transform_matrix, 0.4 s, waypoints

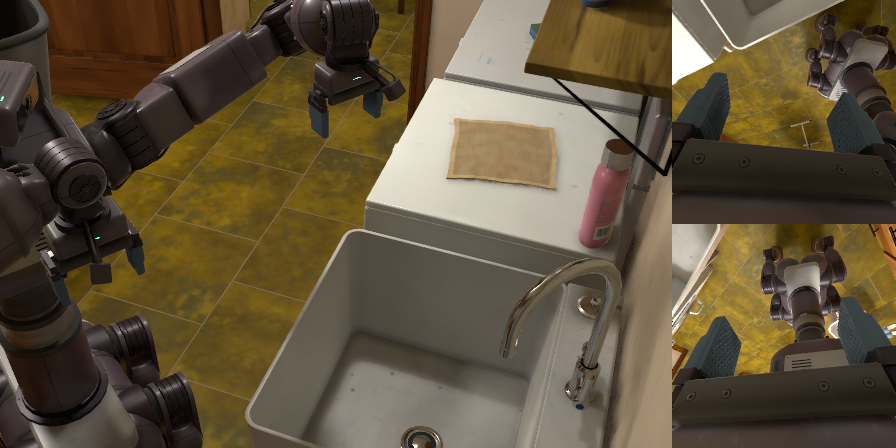R 457 47 1272, 0 0 -100, 0 -100 0, 94. L 366 520 1302, 0 0 -100, 0 -100 0, 94. Camera 1263 -126 2029, -62 43 -66, 57 82 0
right matrix: 1.000 0.001 -0.001 0.457 0.001 -1.000 0.000 0.047 -0.001 0.000 -1.000 1.272; gripper: 0.094
left matrix: 1.000 -0.001 0.000 0.366 -0.001 -1.000 0.000 0.520 0.000 0.000 -1.000 1.302; gripper: 0.094

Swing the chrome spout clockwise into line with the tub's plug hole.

left matrix: 0.998 0.051 0.036 0.381 0.051 -0.999 0.008 0.520 0.036 -0.006 -0.999 1.300; gripper: 0.076
